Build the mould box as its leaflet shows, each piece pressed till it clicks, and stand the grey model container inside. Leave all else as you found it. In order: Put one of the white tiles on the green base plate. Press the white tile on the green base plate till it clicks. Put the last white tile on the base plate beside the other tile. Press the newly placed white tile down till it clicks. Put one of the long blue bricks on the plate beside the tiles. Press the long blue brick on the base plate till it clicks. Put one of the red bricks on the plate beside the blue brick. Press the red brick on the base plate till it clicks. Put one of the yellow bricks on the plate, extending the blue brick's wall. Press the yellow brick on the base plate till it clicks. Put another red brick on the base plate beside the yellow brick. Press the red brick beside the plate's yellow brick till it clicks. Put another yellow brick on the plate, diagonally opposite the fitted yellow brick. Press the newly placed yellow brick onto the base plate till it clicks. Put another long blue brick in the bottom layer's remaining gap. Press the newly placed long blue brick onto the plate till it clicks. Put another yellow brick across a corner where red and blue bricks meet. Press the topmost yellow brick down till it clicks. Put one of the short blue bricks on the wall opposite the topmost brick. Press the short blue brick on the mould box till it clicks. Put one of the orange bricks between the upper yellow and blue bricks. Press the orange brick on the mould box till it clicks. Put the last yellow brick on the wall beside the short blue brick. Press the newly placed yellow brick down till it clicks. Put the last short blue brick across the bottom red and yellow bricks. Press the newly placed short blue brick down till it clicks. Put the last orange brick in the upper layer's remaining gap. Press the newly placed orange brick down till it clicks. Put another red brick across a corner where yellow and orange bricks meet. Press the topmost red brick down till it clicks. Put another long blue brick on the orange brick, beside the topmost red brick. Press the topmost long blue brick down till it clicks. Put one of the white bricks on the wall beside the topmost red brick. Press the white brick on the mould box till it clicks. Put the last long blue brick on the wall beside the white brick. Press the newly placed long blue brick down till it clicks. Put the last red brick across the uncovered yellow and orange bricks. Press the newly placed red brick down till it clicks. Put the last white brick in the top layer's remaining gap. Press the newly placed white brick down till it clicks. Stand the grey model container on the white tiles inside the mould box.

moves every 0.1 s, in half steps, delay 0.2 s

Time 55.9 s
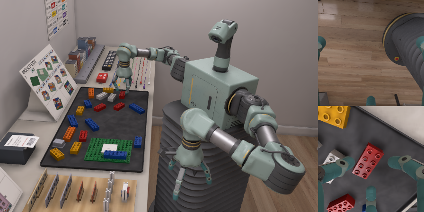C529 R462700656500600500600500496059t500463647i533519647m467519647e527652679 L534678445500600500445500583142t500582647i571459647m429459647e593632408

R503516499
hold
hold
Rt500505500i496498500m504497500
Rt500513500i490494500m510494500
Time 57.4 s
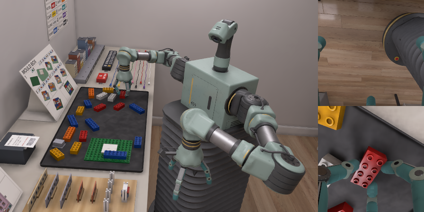C529 R462705656500600500600500496037t500472647i521514645m478515646e528653679 L534678445500600500445500583142t500582647i571459647m429459647e593632408

hold
Rm502491498
hold
R502480496
R503448490i501495500e487480502
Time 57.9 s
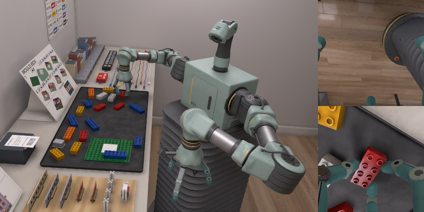C529 R462705656500600500600500496037t500471647i521514645m478514646e528653679 L534678445500600500445500583142t500582647i571459647m429459647e593632408

R503428461e474474502
R504428416e452480497
R501448374e425494488
R501470349500500500500i502494499m502492498
R500486337499500502500
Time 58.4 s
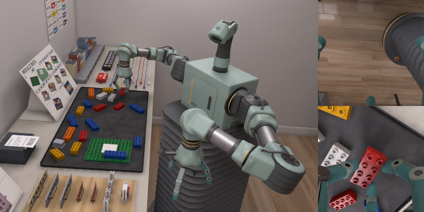C529 R462695648500600500600500496038t500471647i521514645m478514646e522650679 L535678446500600500445500583142t500582647i571459647m429459647e593632408

R500494333
R501496331
R503496332499500502500
R505496333
R509496333
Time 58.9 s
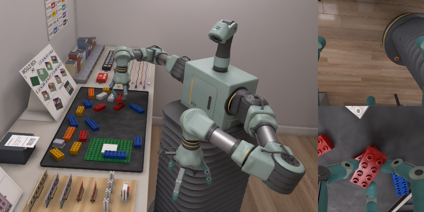C529 R462693614499600501600501496038t500471647i522513645m478514645e496646671 L534678445500600500445500583142t500582647i571459647m429459647e593632408

R516496332
R523498331497502501500
R531498331
R538500330
R542500330
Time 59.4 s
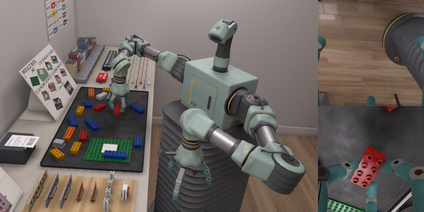C529 R463692581498600502600502496038t500471647i522513645m478514645e467623646 L534678445500600500445500583142t500582647i571459647m429459647e593632408

R544500331
R546500332
R546498332497498501500e455486302
R545498343t500511496i501495500e473490316
R538498359e488496338
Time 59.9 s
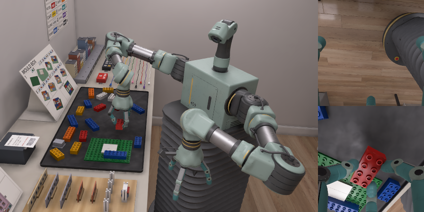C529 R471692547497600501600503495038t500471647i522513645m478514645e450616607 L534678445500600500445500583142t500582647i571459647m429459647e593632408

R530504392e496504378
R519514429
R512520461
R504520484
R502514496
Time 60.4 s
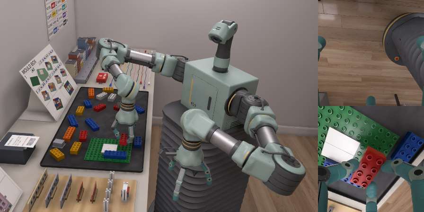C529 R477694523497600501600503496038t500471647i522513645m478514645e449616582 L535678445500600500445500583142t500582647i571459647m429459647e593632408

hold
hold
hold
hold
hold
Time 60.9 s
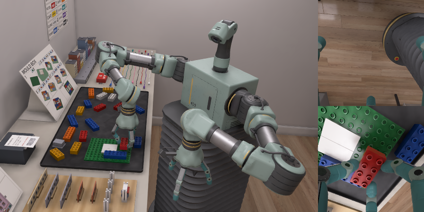C529 R478696521497600500600503496038t500471647i522513645m478514645e449618581 L535678445500600500445500583142t500582647i571459647m429459647e593632408

hold
R500498504
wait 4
R501500503
R501504503
R503512504
R503520504
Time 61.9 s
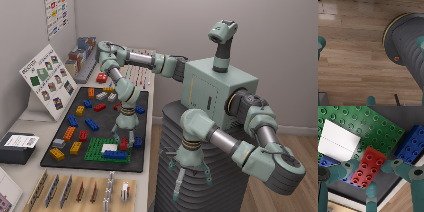C529 R478696522497600500600503496038t500471647i522513645m478514645e449618582 L535678445500600500445500583142t500582647i571459647m429459647e593632408

R502524501
R500524500
R500520500
R502516501
R502510501
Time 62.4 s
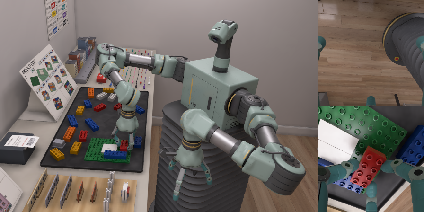C529 R478701522497600500600503496038t500471647i522513645m478514645e448621581 L535678445500600500445500583142t500582647i571459647m429459647e593632408

R502508501t500508497i501497500m502495499
Rt500503499i500499500m500498500
Rt500499500i501500500m499500500
Rt500498500i502501500m498501500
Rt500497500i504501500m496502500
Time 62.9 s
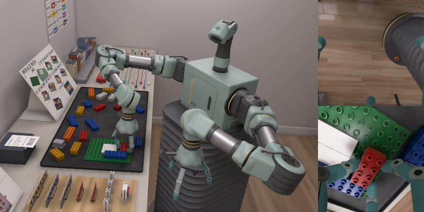C529 R478703522497600500600503496038t500470647i522513645m478514646e448622580 L535678445500600500445500583142t500582647i571459647m429459647e593632408

Rt500496500i505502500m495502500
hold
hold
Ri502501501m498500501
Ri502501501m498500501
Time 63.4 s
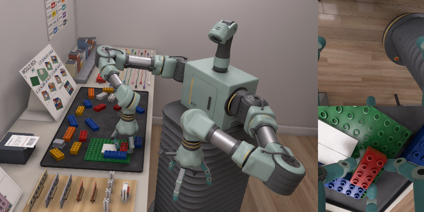C529 R478703522497600500600503496049t500465647i527516645m473517645e448623580 L535678445500600500445500583142t500582647i571459647m429459647e593632408

Rt500501500i502501501m498500501
hold
Ri502501500
Rm499500500
hold
R501490503
R501476503
R501466503t500509500i493496500m507496500
R498464504499500502500t500512500i490494500m510494500
R491472504t500508500i490494500
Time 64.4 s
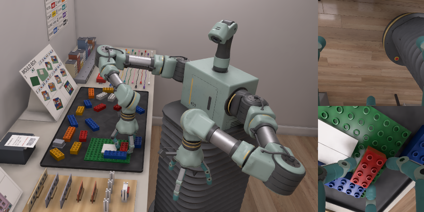C529 R478701522497600500600503496052t500466647i530518646m471517647e448621581 L535678445500600500445500583142t500582647i571459647m429459647e593632408

R484482505499498506500t500505500i496497500m505498500
R478492504501496507500m501500500
R478500504501496507500t500505498i496498498m505497498
R482506504501496507500t500501500i498499500m501499500
R491516504t500503499i496498499m504498499
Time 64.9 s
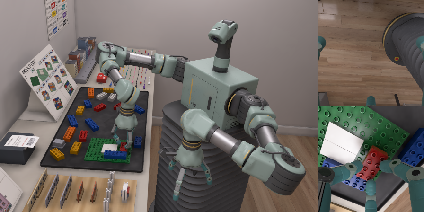C529 R475697522494600500600506497031t500477647i521512646m480512647e449618582 L535678445500600500445500583142t500582647i571459647m429459647e593632408

R496524503t500505498i494496497m506496497
R501532503t500499501i501500501m499501501
R501536503t500497501i503501502
R503542504i505503504m494504504
R503542504i506505504m493505504
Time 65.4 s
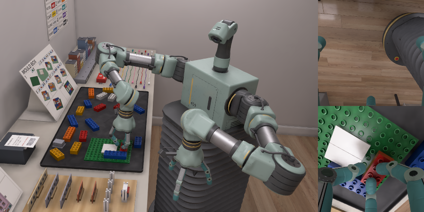C529 R473700522492600500600508499019t500481646i515508643m486507644e448620582 L535678445500600500445500583142t500582647i571459647m429459647e593632408

R498540504i506506505m492506505
Ri506508506m491508506
Rm490509507
Ri506509507m489510507
Ri507510508m488511508
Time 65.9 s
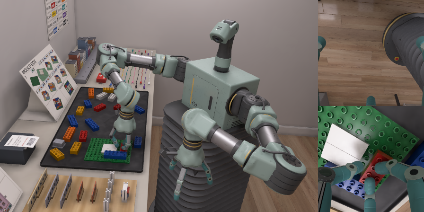C529 R474701522492600500600508499020t500478647i516506642m486506642e448621582 L535678445500600500445500583142t500582647i571459647m429459647e593632408

R496532507i507511508m486512508
R494498506i508512509m485513509
R490462511i509513509m484514509e504468514
R474438532500500500500i512513509m483513508e507452547
R458428559t500497500i514510504m482511504
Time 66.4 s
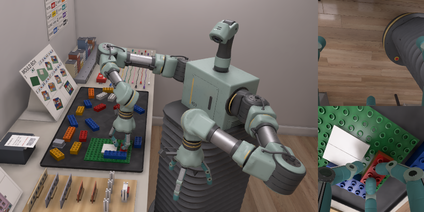C529 R472700522492600500600508499027t500478647i517513648m482513647e448619582 L534678445500600500445500583142t500582647i571459647m429459647e593632408

R434442594498500499500t500488500i513505499m486506499
R418466617499500497500t500485500i509500495m495500496
R404486630500500496500i504498496m500497496
R398496634500500496500i501497497m503496497
R397498635500500496500
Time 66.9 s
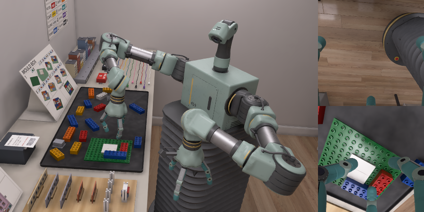C529 R459690540493600500600507499061t500464647i533520648m465521648e451614607 L535678445500600500445500583142t500582647i571459647m429459647e593632408

R400500637e545516625
R400498637502500496500
R400498637502500496500
R399498635502500496500
R399498635500500496500e533536565
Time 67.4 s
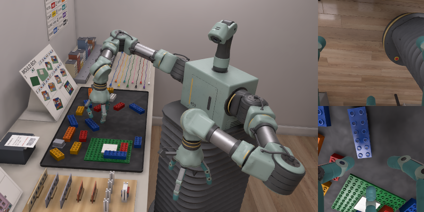C529 R438690567497600500600503499059t500462647i533519647m467519647e460618634 L535678445500600500445500583142t500582647i571459647m429459647e593632408

R399498635e529528552
R403500632501500498500e520526535
R415512618
R432524595503500499500
R457534561
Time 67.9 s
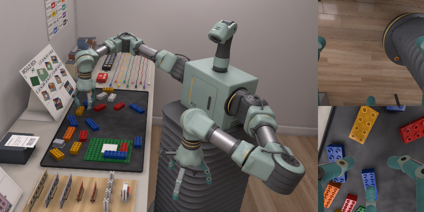C529 R417691594500600499600500499059t500462647i533519647m467519647e466624645 L534678445500600500445500583142t500582647i571459647m429459647e593632408

R479534532
R493526512
hold
hold
hold
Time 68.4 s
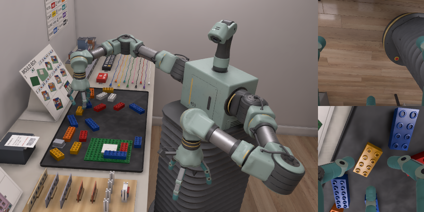C529 R412697602500600500600500499059t500462647i533519647m467519647e466626645 L534678445500600500445500583142t500582647i571459647m429459647e593632408

hold
hold
R503496499
R504496497
hold
R504496497
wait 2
R503496499
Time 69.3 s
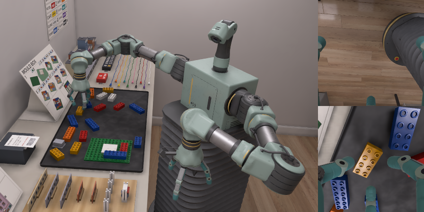C529 R412697601500600500600500499059t500462647i533519647m467519647e466626645 L534678445500600500445500583142t500582647i571459647m429459647e593632408

hold
R503500499500498500500
R502506496500496500500
R503516495500494500500
R503526495
R504530497
R503530499
R502522501
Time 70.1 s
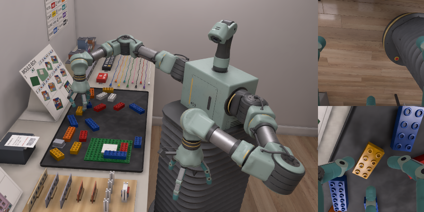C529 R412701600500600500600500501059t500462647i533519647m467519647e465627644 L534678445500600500445500583142t500582647i571459647m429459647e593632408

hold
hold
hold
Rt500508500i492496500m508496500
Rt500512500i489494500m511494500
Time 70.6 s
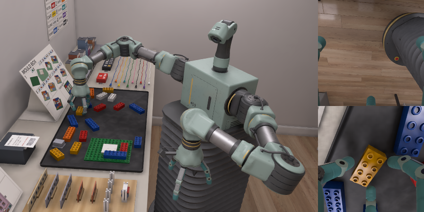C529 R412705600500600500600500502059t500462647i533519647m467519647e465628644 L534678445500600500445500583142t500582647i571459647m429459647e593632408

Rt500512500i489494500m511494500
Rt500506500i495497500m505497500
Rt500503498i497497498m503497498
Rt500506497i493494496m506494496
Rt500507496i492494495m507494495
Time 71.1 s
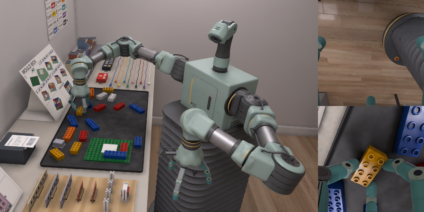C529 R412704600500600500600500502041t500471647i524515648m476515647e465628644 L534678445500600500445500583142t500582647i571459647m429459647e593632408

Rt500511497i492493497m507494497
Rt500511497m504495499
Rt500510497i496492498m502496500
R503496499i499492498m501494499
hold
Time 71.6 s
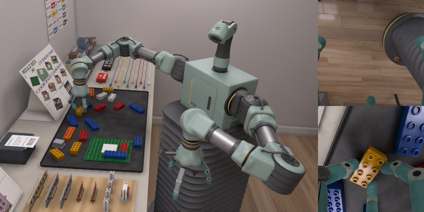C529 R412705601500600500600500502035t500471647i519514645m481513645e465628644 L534678445500600500445500583142t500582647i571459647m429459647e593632408

R504490497
R506462494500498500500i499492498m500493499
R510432481499492502500
R525424443499476502500
R543436401499458502500i500492499m499494500
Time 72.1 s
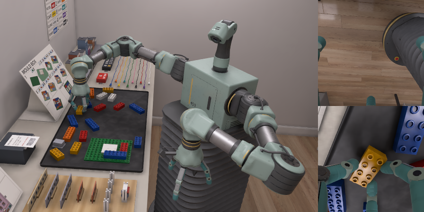C529 R412700600500600500600500503035t500470647i520513645m481513645e465627644 L534678445500600500445500583142t500582647i571459647m429459647e593632408

R557460367500440500500
R563480350500428500500
R566490345500420500500
R569496344499414502500
R569496344497410501500
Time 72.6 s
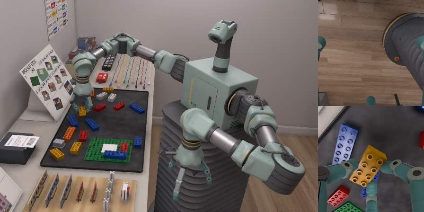C529 R422692575499600500591501542035t500470647i520513646m481513646e459622634 L534678445500600500445500583142t500582647i571459647m429459647e593632408

R569498344497406501500
R569498344497406501500
R567498343497410501500
R569498344498414499500e474484360
R565498347498422499500e483488357
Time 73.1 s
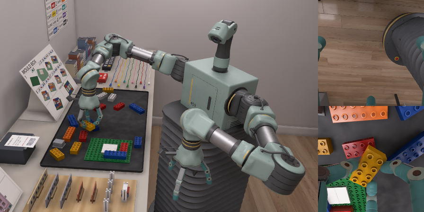C529 R435692543499600499547502588035t500470647i520513646m481513646e451618611 L534678445500600500445500583142t500582647i571459647m429459647e593632408

R561498363498434499500e491490367
R552500380497448501500
R538508416497464501500
R524516450497478501500
R512520477
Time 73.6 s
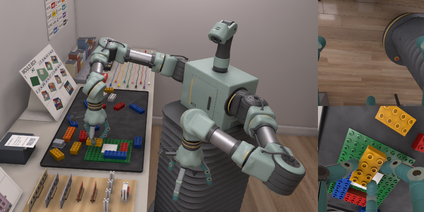C529 R447693515500600498504502600035t500470647i520513646m481513646e449616585 L535678445500600500445500583142t500582647i571459647m429459647e593632408

R504516493498496499500
hold
R502504501
hold
hold
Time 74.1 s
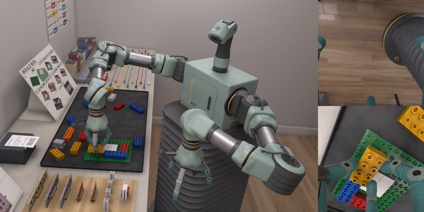C529 R448696512500600497499503600035t500470647i520513646m481513646e449618582 L535678445500600500445500583142t500582647i571459647m429459647e593632408

R501498503
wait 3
R500498504
hold
R500498504
hold
hold
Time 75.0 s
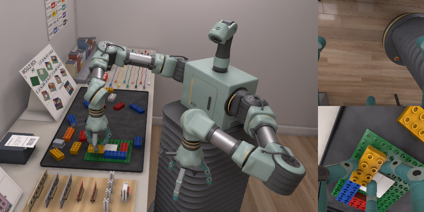C529 R448696513500600497499503600035t500470647i520513646m481513646e449618582 L535678445500600500445500583142t500582647i571459647m429459647e593632408

R501500503
R499502502500502500500
R499510502
R501520503
R503524504
R504524505
R504520505
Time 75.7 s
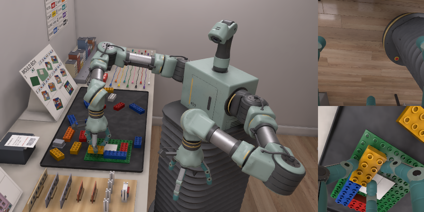C529 R448699513500600497500503600035t500470647i520513646m481513646e448620582 L535678445500600500445500583142t500582647i571459647m429459647e593632408

R503514504
R501510503
R501508503t500509497i499496499m500496499
Rt500503499i500498500m499499500
Rt500499500i501501500m499501500
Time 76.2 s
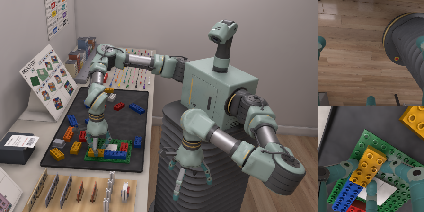C529 R448702513500600497500503600035t500470647i520512646m481512645e448622582 L535678445500600500445500583142t500582647i571459647m429459647e593632408

Rt500498500i502501500m497501501
Rt500497500i504502500m496502501
Rt500496500i504502500m495502501
Rt500496500i507503501m492503501
Rt500499500i506503501
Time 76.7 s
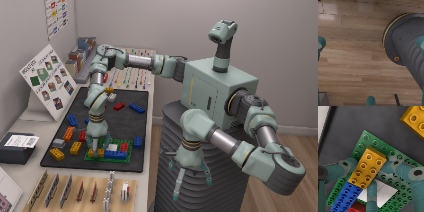C529 R448703513500600497500503600041t500466647i522514646m479514646e448622582 L535678445500600500445500583142t500582647i571459647m429459647e593632408

Rt500501500i505502501m494502501
Rm497501500
hold
hold
R502484501i501500500
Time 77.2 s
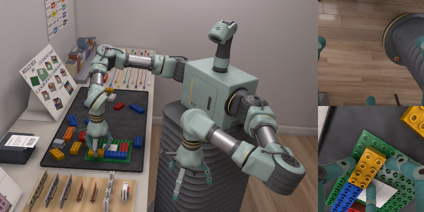C529 R448703513500600497500503600052t500465647i529517647m471517646e448622582 L535678445500600500445500583142t500582647i571459647m429459647e593632408

R502470501t500505500i497498500m503498500
R501462498t500513500i490494500m510494500
R500466496497502501500t500510500i492496500m507496500
R499476488496502500500t500505498i494497498m505497498
R499488481493502501500t500503500i498499500m502499500
R496496478493502501500t500503499i498498499m502499499
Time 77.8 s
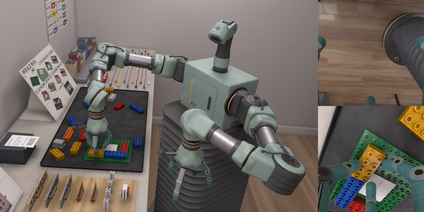C529 R448698512500600497501503600034t500476647i522513647m478513647e448619582 L535678445500600500445500583142t500582647i571459647m429459647e593632408

R497502480493502501500t500506499i494496499m506497499
R499506486t500501500i498499500m501499500
R499508493t500501500i499499500m501499500
R501508498t500504499i496498499m504497499
R502508501t500499501i501501501m500500501
